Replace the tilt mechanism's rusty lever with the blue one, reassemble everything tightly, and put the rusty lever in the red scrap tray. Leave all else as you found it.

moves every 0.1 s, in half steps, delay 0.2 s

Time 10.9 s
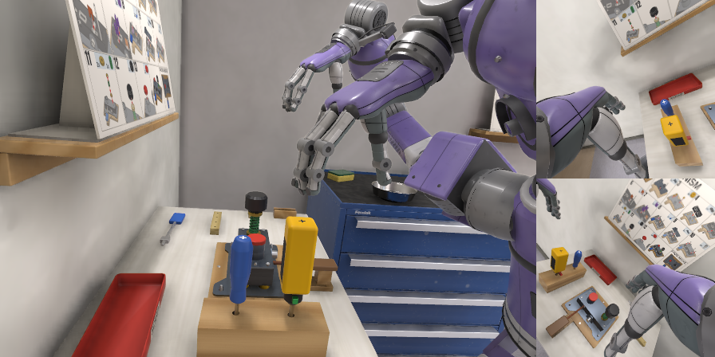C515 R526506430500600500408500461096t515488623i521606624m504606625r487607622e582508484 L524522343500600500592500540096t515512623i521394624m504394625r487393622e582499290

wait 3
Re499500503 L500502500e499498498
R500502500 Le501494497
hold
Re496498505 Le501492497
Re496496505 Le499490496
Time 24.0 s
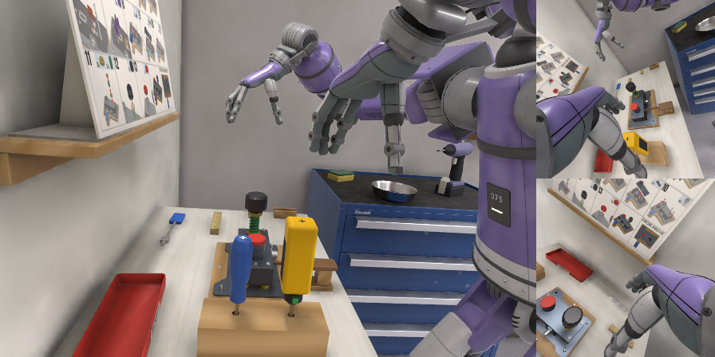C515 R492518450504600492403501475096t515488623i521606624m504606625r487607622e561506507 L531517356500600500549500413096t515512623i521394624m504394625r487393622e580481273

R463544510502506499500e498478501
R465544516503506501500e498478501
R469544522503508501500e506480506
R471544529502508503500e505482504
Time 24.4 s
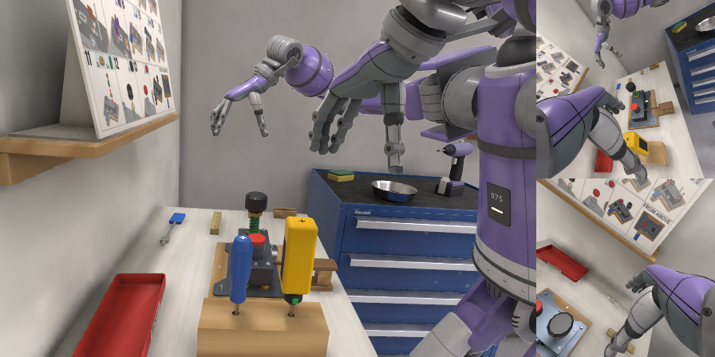C515 R484527451504600493402503479096t515488623i521606624m504606625r487607622e560501507 L531517356500600500549500413096t515512623i521394624m504394625r487393622e581481273

R473544532504508502500e504484502
R478542536504508502500e504486502
R482538538504508502500e508484505
R484540541504508502500e508488505
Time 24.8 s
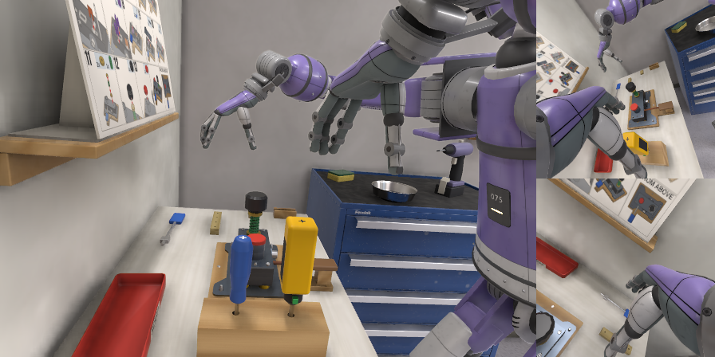C515 R478536456503600495401502484096t515488623i521606624m504606625r487607622e560497507 L531517356500600500549500413096t515512623i521394624m504394625r487393622e580481273

R487534539504508502500e504488502
R489534538503508501500e504490502
R491528537503506501500e504492502
R494524535504506502500e510494505
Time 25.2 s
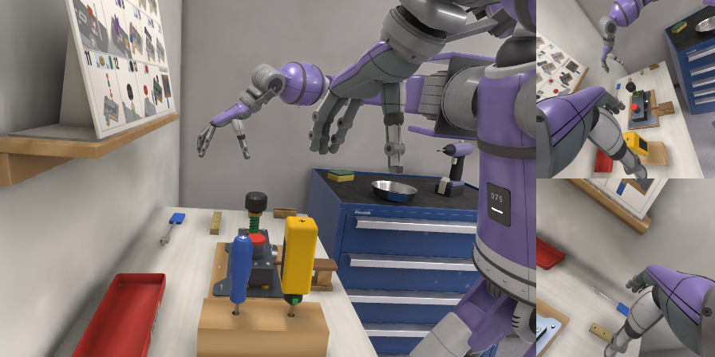C515 R474544465502600497401501490096t515488623i521606624m504606625r487607622e562494508 L531517356500600500549500413096t515512623i521394624m504394625r487393622e580481273

R496522531e508494505
R497520525501504502500e507496503
R497514521501504502500e504498502
R498510516e504494502
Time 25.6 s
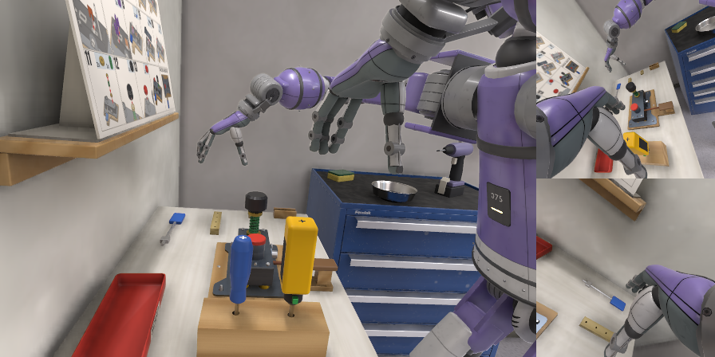C515 R472549472501600499400501494096t515488623i521606624m504606625r487607622e563493509 L531517356500600500549500413096t515512623i521394624m504394625r487393622e580481273

R499508510e500498500
hold
hold
hold
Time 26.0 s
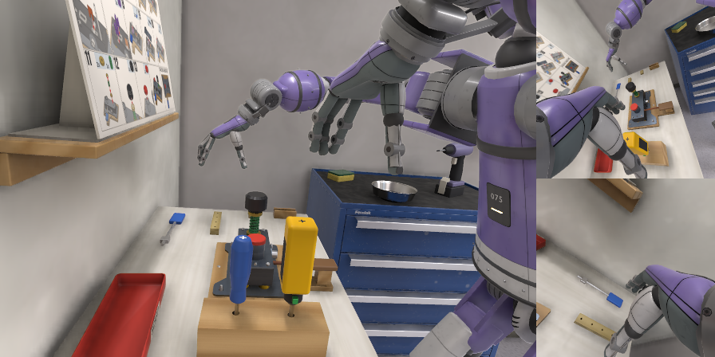C515 R472552476500600500400500496096t515488623i521606624m504606625r487607622e564492509 L531517356500600500549500413096t515512623i521394624m504394625r487393622e580481273

hold
Li501500500r500508501
Li502500500m501500500r500538496
Li502500500m502500500r502563471
Lr502553450
Lr503526455
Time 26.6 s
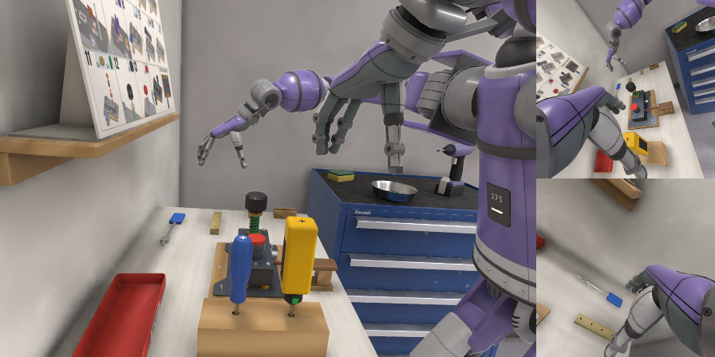C515 R472552476500600500400500496096t515488623i521606624m504606625r487607622e564492509 L531517356500600500549500413096t515512623i522395624m505394625r487420621e580481273

Lr501504474
R500500500500502500500
Lr500499495
hold
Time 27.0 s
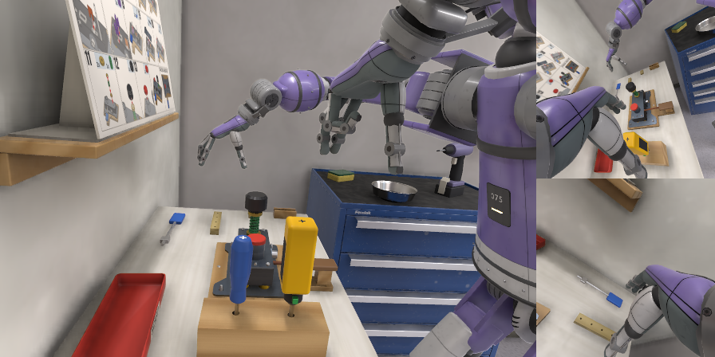C515 R472552476500600500400500496096t515488623i521606624m504606625r487607622e564492509 L531517356500600500549500413096t515512623i523394624m506394625r490460569e580481273

Ri501500500r500492501 Lr500500499
Ri502500500m501500500r500462496
Ri502500500m502500500r502437471
Rm502500500r502448450
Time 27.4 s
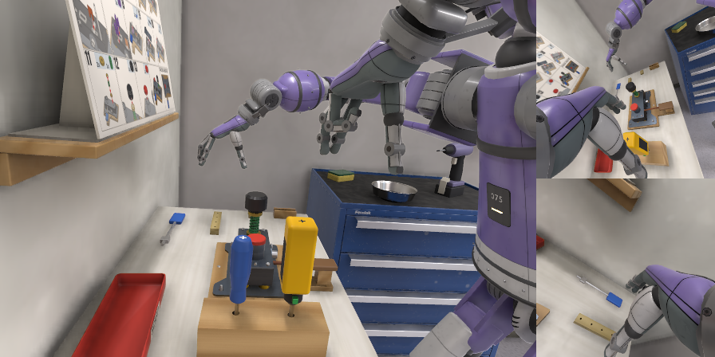C515 R472552476500600500400500497096t515488623i522605624m504606625r487601622e564492509 L531517356500600500549500413096t515512623i523394624m506394625r490460566e580481273

Rr503474455
Rr501496474
hold
Rr500501495
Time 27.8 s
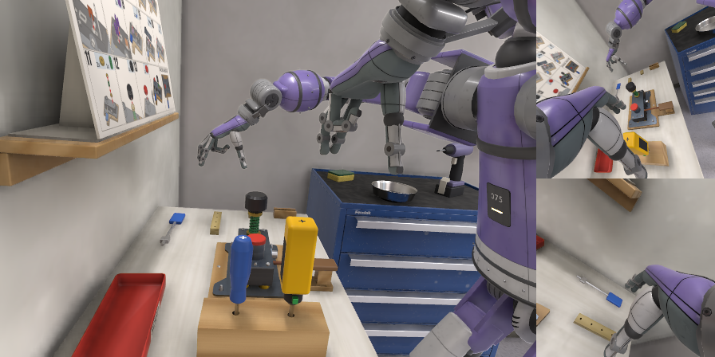C515 R472552476500600500400500497096t515488623i523606624m506606625r490540573e564492509 L531517356500600500549500413096t515512623i523394624m506394625r490460566e580481273

R496504501t500505501i500491501m500494500r500500498 L496504501500504500500t500495501i501509501m500506500
R488512500t500511501i500486501m500489500 L488510503500510500500t500489501i501514501m500511500
R472530501t500511501i501486500m500488500 L474524507500520500500t500489501i500514500m500512500
R452548503t500513500i501489500m500488500 L459540510500532500500t500487500i500504500m500512500
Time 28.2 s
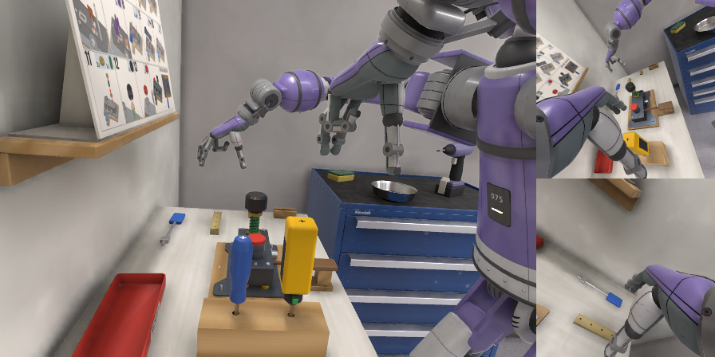C515 R471552476500600500400500497096t515491624i523599625m506603625r490540566e563492509 L530517356500600500547500412095t515509624i524401625m506397625r490460566e580481273

R433562503502498499500t500512500i500489500m500488500 L446550512500542500500t500495500i500504500m500505500
R424570504t500512500i500494500m500488500 L443552511500546500500t500495500i500503500m500505500
R422576505t500506500i500495500m500495500 L452546510501540502500t500495500i500504500
R424578504t500504500m500496500 L468532509501528502500t500483500i499508500m500508499r500500497
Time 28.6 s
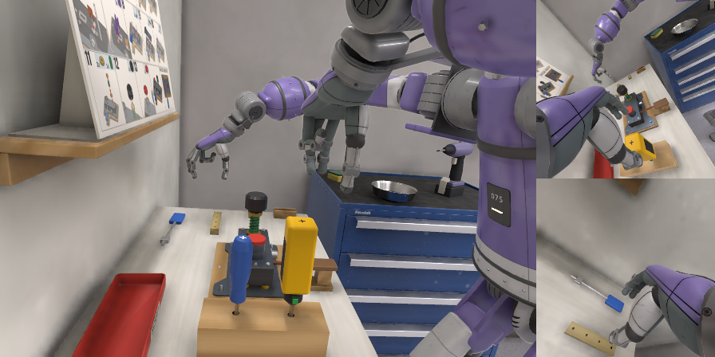C515 R461563476501600500400501496063t515507624i524583625m506587625r490540566e554494504 L521526358500600500524500403071t515497624i524410625m506410625r490460566e572485276

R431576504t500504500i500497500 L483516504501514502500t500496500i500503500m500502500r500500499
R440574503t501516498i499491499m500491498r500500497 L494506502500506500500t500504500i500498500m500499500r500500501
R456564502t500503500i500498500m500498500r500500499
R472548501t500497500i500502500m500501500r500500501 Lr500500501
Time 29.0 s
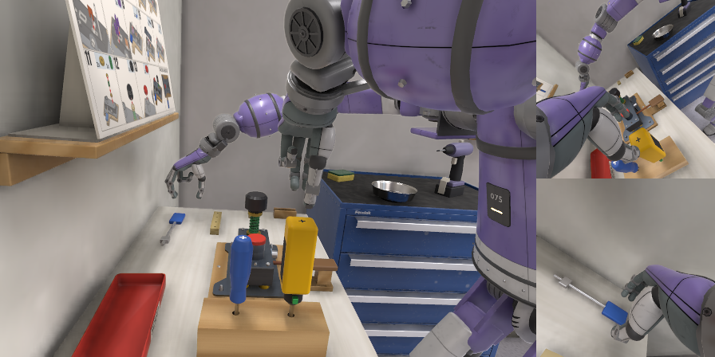C515 R446579477501600500400501496052t515514624i524580625m506581625r490540566e539502491 L515532359500600501506501400056t515487625i523416625m506415625r490460565e563490281

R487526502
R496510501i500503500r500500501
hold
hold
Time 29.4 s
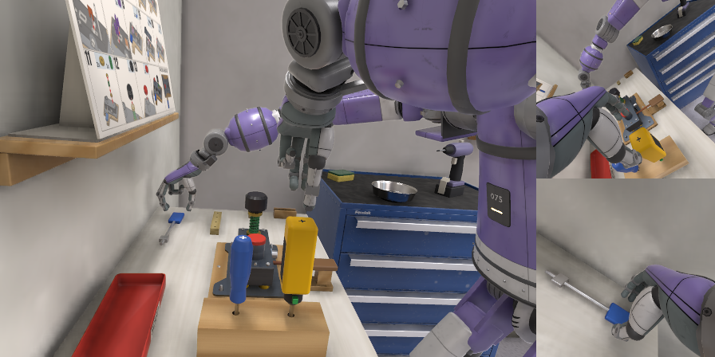C515 R440588477501600500400501496050t515515624i524579625m506580625r490540566e533512480 L515532360500600500506500400066t515494624i524413625m506413625r490460566e563490282

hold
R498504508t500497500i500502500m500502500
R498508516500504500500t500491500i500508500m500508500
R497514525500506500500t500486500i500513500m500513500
